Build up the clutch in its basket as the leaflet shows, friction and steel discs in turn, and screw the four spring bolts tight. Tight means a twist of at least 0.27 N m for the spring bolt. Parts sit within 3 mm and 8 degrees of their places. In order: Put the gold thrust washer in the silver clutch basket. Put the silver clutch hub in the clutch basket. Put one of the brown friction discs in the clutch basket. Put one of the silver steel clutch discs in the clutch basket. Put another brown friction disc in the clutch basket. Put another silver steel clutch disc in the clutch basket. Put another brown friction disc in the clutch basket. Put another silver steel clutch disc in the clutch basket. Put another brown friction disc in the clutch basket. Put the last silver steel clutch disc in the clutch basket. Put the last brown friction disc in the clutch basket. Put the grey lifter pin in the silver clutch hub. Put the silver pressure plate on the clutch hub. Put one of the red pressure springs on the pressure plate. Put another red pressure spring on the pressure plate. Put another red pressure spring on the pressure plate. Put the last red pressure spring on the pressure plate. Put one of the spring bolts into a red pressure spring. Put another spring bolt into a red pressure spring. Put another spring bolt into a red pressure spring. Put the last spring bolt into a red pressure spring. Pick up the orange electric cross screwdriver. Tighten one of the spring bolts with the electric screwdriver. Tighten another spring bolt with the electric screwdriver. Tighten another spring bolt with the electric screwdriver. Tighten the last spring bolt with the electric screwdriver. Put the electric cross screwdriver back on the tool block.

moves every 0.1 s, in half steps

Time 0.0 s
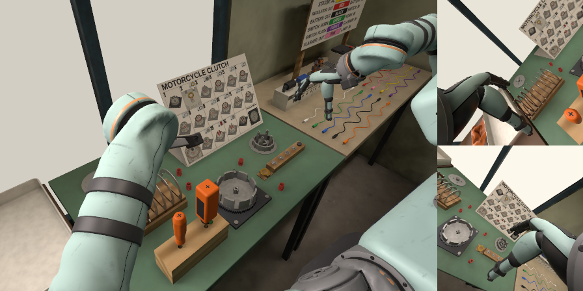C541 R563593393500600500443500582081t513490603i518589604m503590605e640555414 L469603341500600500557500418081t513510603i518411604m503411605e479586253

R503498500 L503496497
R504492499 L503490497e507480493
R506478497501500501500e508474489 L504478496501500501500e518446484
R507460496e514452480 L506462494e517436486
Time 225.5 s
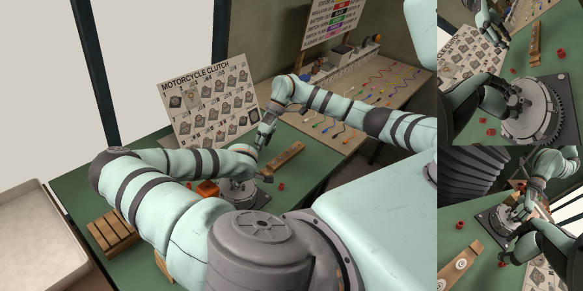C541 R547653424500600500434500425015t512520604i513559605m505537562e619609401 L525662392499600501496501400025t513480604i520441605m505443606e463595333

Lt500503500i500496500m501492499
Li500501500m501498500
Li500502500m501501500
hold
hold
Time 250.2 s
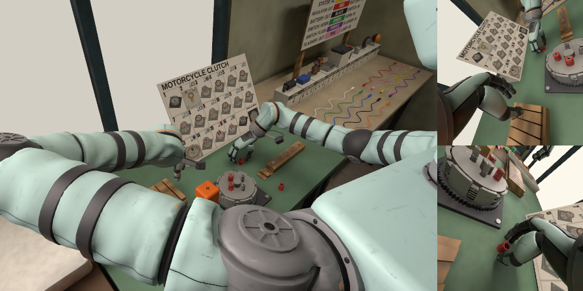C541 R532676431501600500404500472029t513518604i520559605m505560605e605621391 L482644383500600500498500400028t513481604i520441606m506441605e443567306

Rt500505500i500495500m500495500
Rt500504500i500495500m500495500
Rt500504500i500495500m500495500
Rt500504500i500495500m500495500
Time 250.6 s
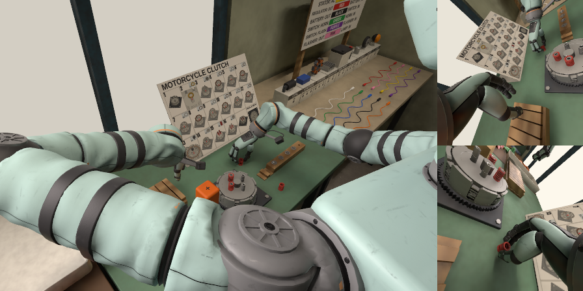C541 R532676431501600500404500472018t513523605i520553605m505554605e605621391 L482644383500600500498500400028t513481604i520441606m506441605e443567306

Rt500504500i500495500m500495500
Rt500505500i500495500m500495500
Rt500500499i500499500m500495500
Rt500503499i500498499m500499499
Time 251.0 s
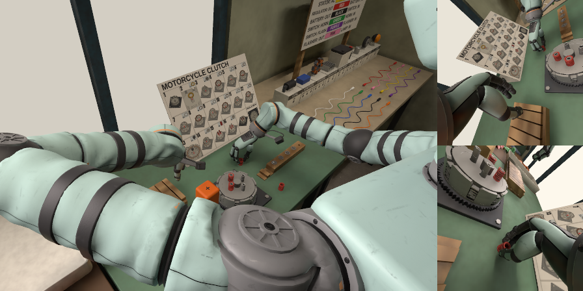C541 R532676431501600500404500472011t512526605i520550606m505549606e605621391 L482644383500600500498500400028t513481604i520441606m506441605e443567306

Rt501507498i499497498m500498498
Rt501511497i499495498m500497498
Rt501509498i499496499m500497499
Rm500497499
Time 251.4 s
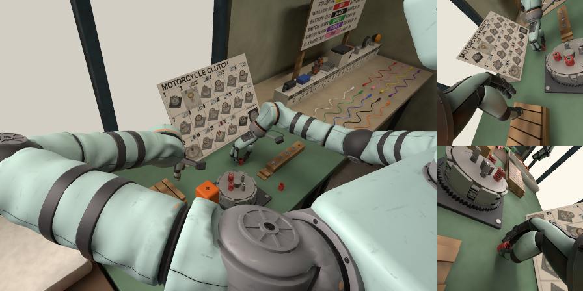C541 R532676431501600500404500472010t513527604i520549605m505549605e605621391 L482644383500600500498500400028t513481604i520441606m506441605e443567306

hold
Rm500496498
hold
hold
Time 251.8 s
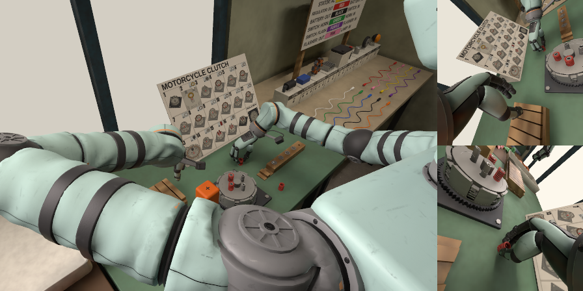C541 R532676431501600500404500472010t513527604i520549605m506549605e605621391 L482644383500600500498500400028t513481604i520441606m506441605e443567306

R501486498t501508497i499495498
R502472494502500501500t501509497
R502458470501492506500
R504448444502482511500
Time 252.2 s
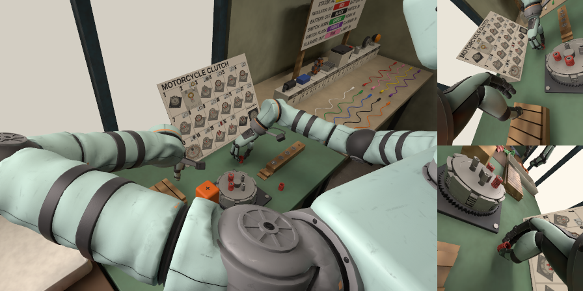C541 R531671429499600501405499470010t513527604i520549605m506549605e609622391 L482644383500600500498500400028t513481604i520441606m506441605e443567306

R506446428501476516500t501510497m499495498
R504446424501474516500
R502446422501474516500
R502446422501474516500i499495498m500496498
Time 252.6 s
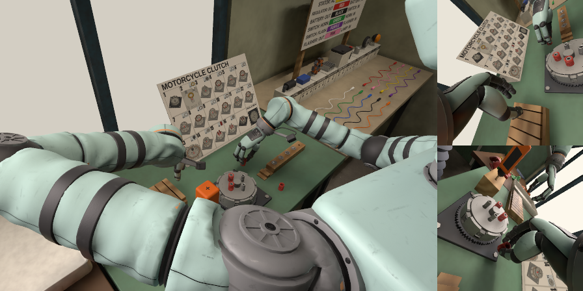C541 R532659413487599502412489453009t513527604i520549605m505549605e619626389 L482644383500600500498500400028t513481604i520441606m506441605e443567306

R502446422499474514500
R502452425499474514500e513512489
R502478450499482512500
R503504475498490506500
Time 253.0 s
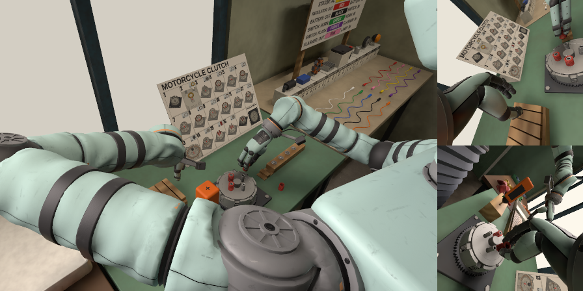C541 R532650398477597500423482439009t513527604i520549605m505549605e623629387 L482644383500600500498500400028t513481604i520441606m506441605e443567306

R503508490
R501504496
R501502498
hold
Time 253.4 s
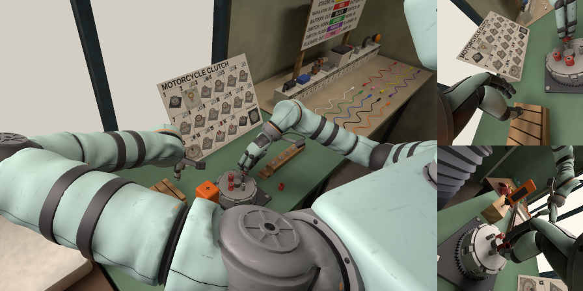C541 R532652397476597499424481438009t513527604i520549605m505549605e623629386 L482644383500600500498500400028t513481604i520441606m506441605e443567306

hold
R501496498
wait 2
R500504500497500500500
R500512500493498503500
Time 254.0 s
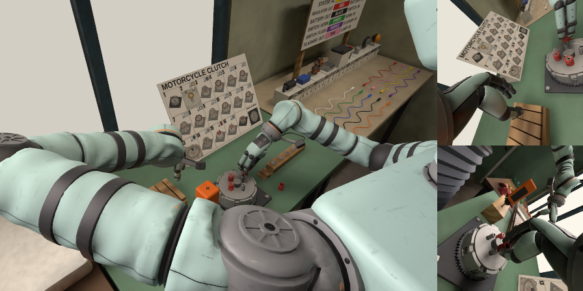C541 R531653397476597498424480438009t513527604i520549605m505549605e622629386 L482644383500600500498500400028t513481604i520441606m506441605e443567306

R502512501
R502508501
R498502499t500510497
R495500496500500497500
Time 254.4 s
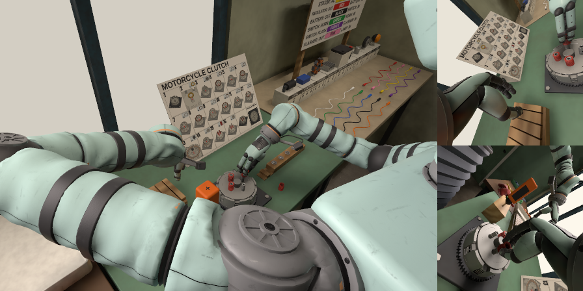C541 R531655397475597495425478438009t513527604i520549605m505549605e622630385 L482644383500600500498500400028t513481604i520441606m506441605e443567306

R492500497502500484500
R491500499503500472500
R493502500502500470500
R496504499503502472500
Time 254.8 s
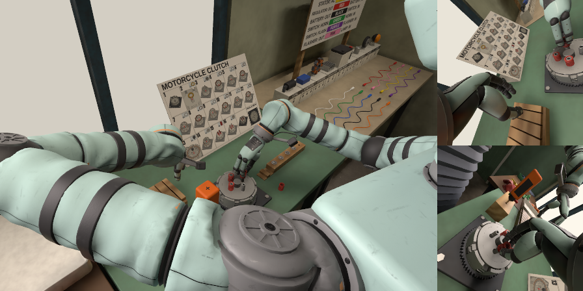C541 R530656397492600497423492437009t512527604i520549605m505549605e616625390 L482644383500600500498500400028t513481604i520441606m506441605e443567306

R498500499502502484500
L504496498
R502496497
hold
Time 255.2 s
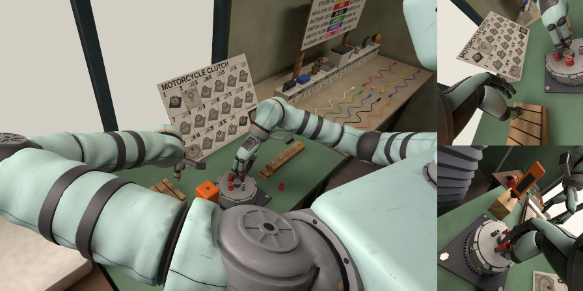C541 R529657397500600497422498438009t512527604i520549605m505549605e614623392 L482644383500600500498500400028t513481604i520441606m506441605e443567306

Rt500507498i499496499m500497499
R501502498t500503500i500499500m500499500
R501506498t500499500i500501500m500501500
R501508498500498500500t500499500i500501500m500501500
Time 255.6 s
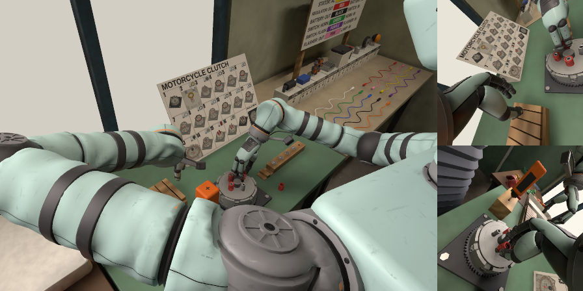C541 R529658397499600497422498438011t512526604i520550605m505550605e614623391 L482644383500600500498500400028t513481604i520441606m506441605e443567306

R501508498t500498500i500502500m500502500
R501504498500500500500t500498500i500503500m500503500
Rt500494500i500507500m500507500
Ri500508500m500508500
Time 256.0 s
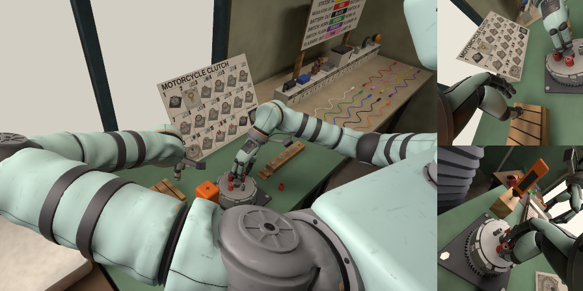C541 R529659397500600497422498437017t512524604i520552605m505553605e614624391 L482644383500600500498500400028t513481604i520441606m506441605e443567306

Rt501496500i500509500
Rt501498500i500509500
Ri500509501m500503500
Ri500507501
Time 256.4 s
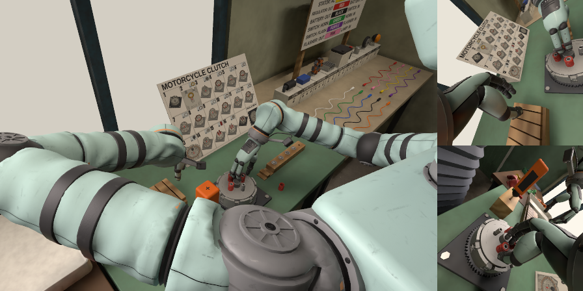C541 R529659397500600497422498437027t513520604i520561605m505559605e614624391 L482644383500600500498500400028t513481604i520441606m506441605e443567306

R502496497t500497500i500507500m501505500
R504482498i500506500m501505500
R512470501500504500500i500501500m500503500
R549472508500516500500i500496500m500500501
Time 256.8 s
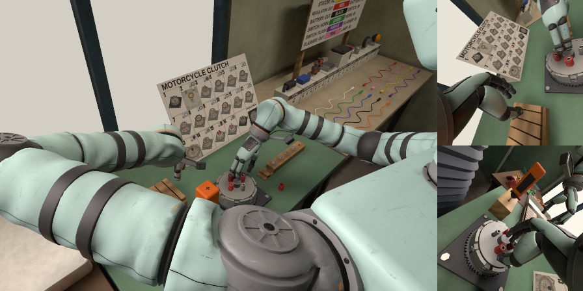C541 R530656397500600497421498438035t513517604i520567605m506563605e615623392 L482644383500600500498500400028t513481604i520441606m506441605e443567306

R588484512503528500500
R604498514503534500500m500499500e603524471
R605512515501534498500e598524460
R594540514501530498500e585524451
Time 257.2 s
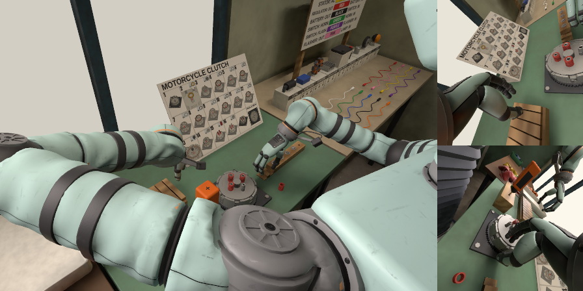C541 R548655400499600499410499456033t513517604i520563605m506562605e637627386 L483644383500600500498500400028t513481604i520441606m506441605e443567306

R576562511501526498500e566526447
R552552506501518498500
R530530502501510498500
R514514501
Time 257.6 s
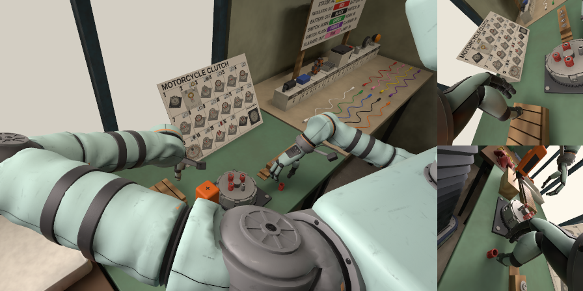C541 R563667403500600500404500472033t513517604i520563605m505562605e648632377 L483644383500600500498500400028t513481604i520441606m506441605e443567306

R506504499
hold
R501498498
hold
hold
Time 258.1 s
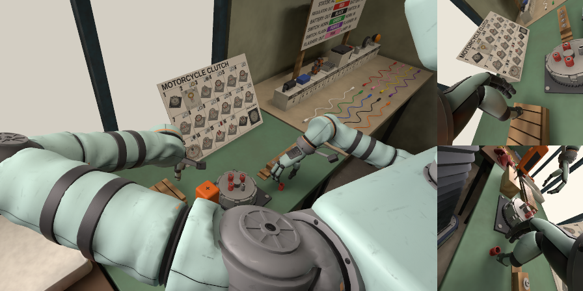C541 R564668403500600500404500473033t513517604i520563605m505562605e648632376 L483644383500600500498500400028t513481604i520441606m506441605e443567306

R501510498
R503522500
R503528500
R501528498
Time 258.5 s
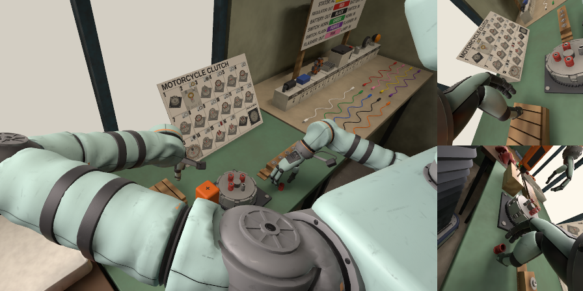C541 R564673403500600500404500473033t513517604i520563605m505562605e648633375 L483644383500600500498500400028t513481604i520441606m506441605e443567306

R501520498
R500512497
hold
hold
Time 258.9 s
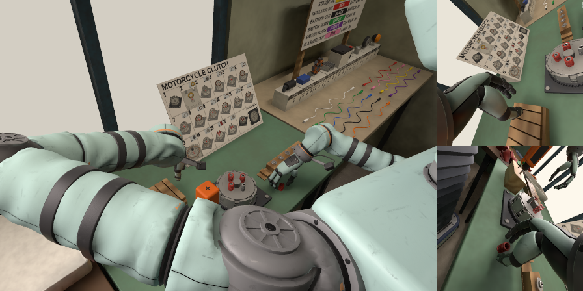C541 R564676403500600500404500473033t513517604i520563605m505562605e647634374 L482644383500600500498500400028t513481604i520441606m506441605e443567306

hold
Rt500504500i500496500m500495500
hold
Rt500504500
Rt500504500i500496500m500495500
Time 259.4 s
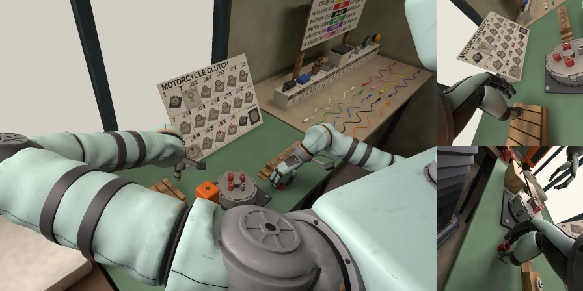C541 R564676403500600500404500473025t513521604i520559605m505558605e647634374 L483644383500600500498500400028t513481604i520441606m506441605e443567306

Rt500504500m500495500
Rt500504500i500496500m500495500
Rt500504500i500496500m500495500
Rt500504500m500495500
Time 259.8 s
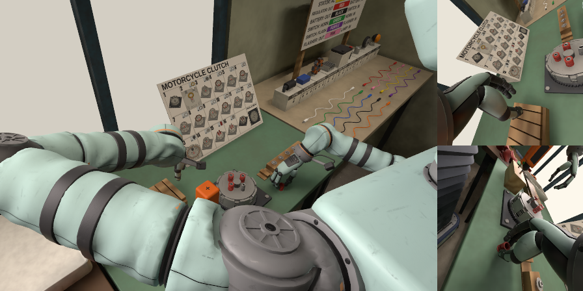C541 R564676403500600500404500473015t513525604i520554605m505552605e647634374 L483644383500600500498500400028t513481604i520441606m506441605e443567306

Rt500504500i500496500m500495500
Rt500499500i500496500m500499500
Rt500499500i500496500m500501500
Rt500503499i500501500m500498499
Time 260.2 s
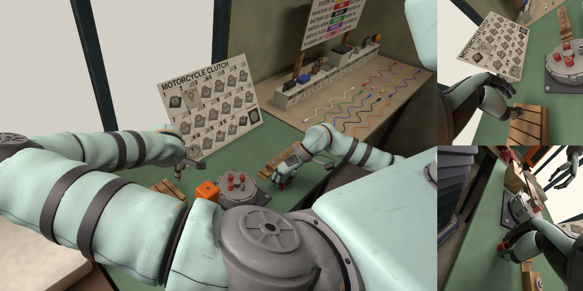C541 R564676403500600500404500473013t513525605i520551605m506550605e647634374 L483644383500600500498500400028t513481604i520441606m506441605e443567306

Rt501509498i500500499m500496499
hold
Rt500505499m500498499
Rt500505499i499497500m500497499
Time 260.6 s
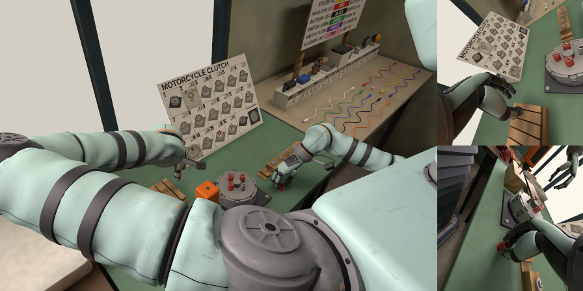C541 R564676403500600500404500473011t513528604i520553605m506549605e647634374 L483644383500600500498500400028t513481604i520441606m506441605e443567306

R501498498t500506498i499496499m499496498
hold
Rt500507498
R501492498t500508498
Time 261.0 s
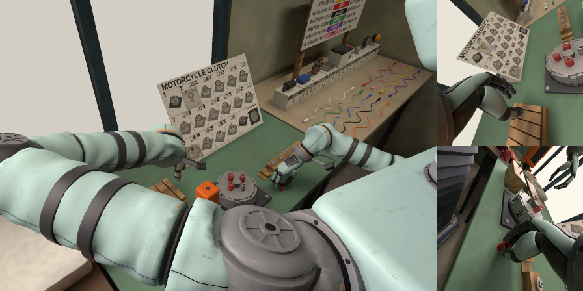C541 R564676403500600500404500473010t513528604i520552605m505548605e647634374 L483644383500600500498500400028t513481604i520441606m506441605e443567306

R501480498i500496499m500496499
R486466492500496503500
R460452481501486508500
R440446471502478514500
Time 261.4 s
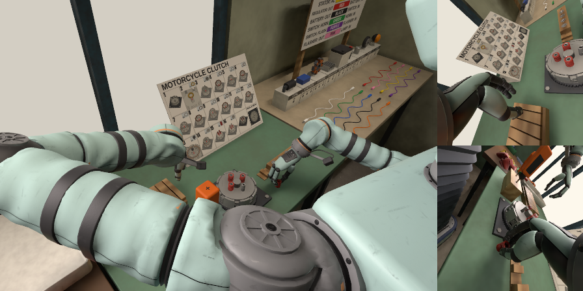C541 R558668400496600501406496466009t513528604i520552605m505548605e645633376 L483644383500600500498500400028t513481604i520441606m506441605e443567306

R432444468502476514500i499496499m500496498
R432444468502476514500
R430446467501474516500
R432446468503474517500t501509498i499495499
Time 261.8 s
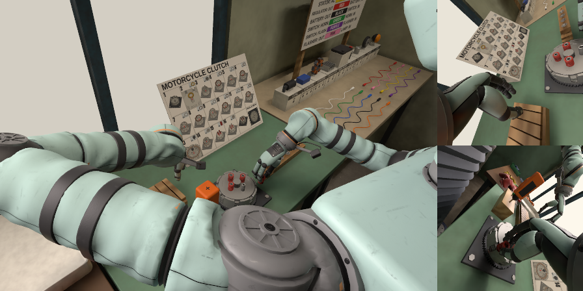C541 R541656393485599500416487448009t513528604i520552605m505548605e634632382 L482644383500600500498500400028t513481604i520441606m506441605e443567306

R432446468503476517500t501510497m500495498
R446462473501480513500
R470492483500488507500i499495498
R489508492499494504500
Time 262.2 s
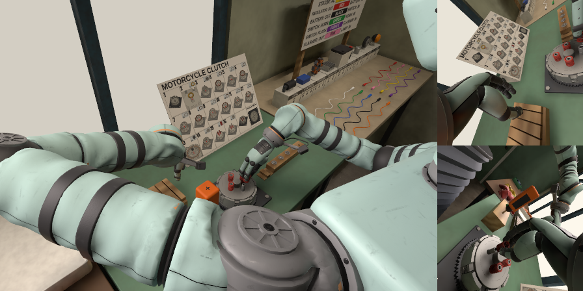C541 R531651389477597499424481438009t513528604i520552605m505548605e624631385 L482644383500600500498500400028t513481604i520441606m506441605e443567306

R500506497500498503500
R503502500
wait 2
R501498498
hold
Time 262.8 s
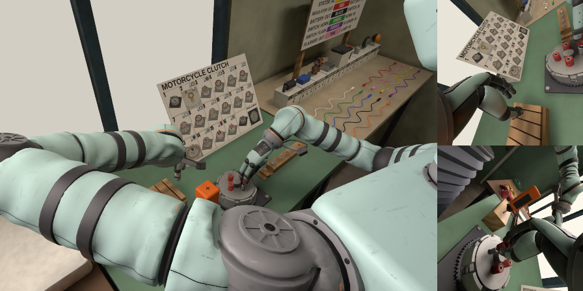C541 R531652389476597499424481438009t513528604i520552605m505548605e624631384 L482644383500600500498500400028t513481604i520441606m506441605e443567306

hold
R501504498504502508500
R502510497506502512500
R504510498505502506500
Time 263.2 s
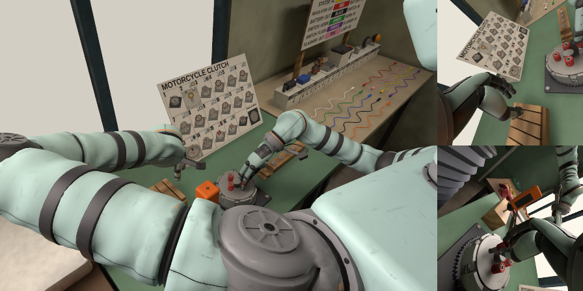C541 R531654388472596502425479438009t513528604i520552605m505548605e626633382 L482644383500600500498500400028t513481604i520441606m506441605e443567306

R501506498503500502500
R498504499
R496500499500500497500
R492500497501500486500
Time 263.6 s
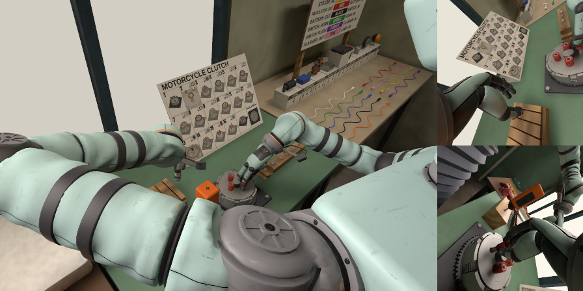C541 R530655388473596502424481438009t513528604i520552605m505548605e625633382 L482644383500600500498500400028t513481604i520441606m506441605e443567306

R492502497503500472500
R493502500502500470500
R493502500502502474500e462476522
R497500498502502484500
